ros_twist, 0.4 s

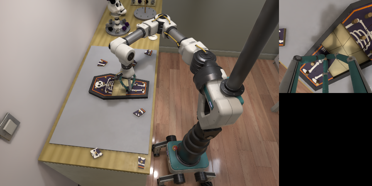R 425 -288 44, 0 0 -100, 18 -98 0, 5, tips 0 -8 198, 7 5 198, -9 5 198. Base. Camera 404 399 920, -4 -59 -80, -100 8 -1

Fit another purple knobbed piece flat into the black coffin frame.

twist: {linear: {x: 0.001, y: 0.001, z: 0.011}, angular: {x: 0.00, y: 0.00, z: 0.00}}
gripper: {position: 0.010}
thumb: {thumb_x: 0.000, thumb_y: -0.052, thumb_z: 0.018}
index: {index_x: 0.067, index_y: 0.038, index_z: 0.033}
middle: {middle_x: -0.072, middle_y: 0.042, middle_z: 0.036}
cmd_vel: {linear: {x: 0.000, y: 0.000}, angular: {z: 0.000}}
